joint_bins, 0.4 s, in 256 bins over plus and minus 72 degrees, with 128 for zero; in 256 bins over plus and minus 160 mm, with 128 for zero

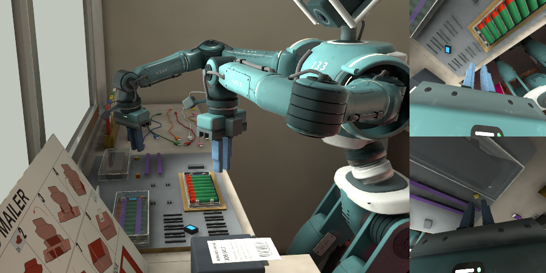R joints 97 29 -111 62 -78 87 -12, 569 -254 54, -12 -11 -99, 67 -74 0, 16. L joints 100 50 -90 122 99 -93 21, 370 173 133, 0 0 -100, -78 -62 0, 13. Torso joints 361. Base. Camera 517 1170 485, -10 -96 -27, -99 11 0

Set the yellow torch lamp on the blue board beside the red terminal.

124 127 128 127 127 125 128 38 128 128 128 128 128 128 128 31 128 128 128 128
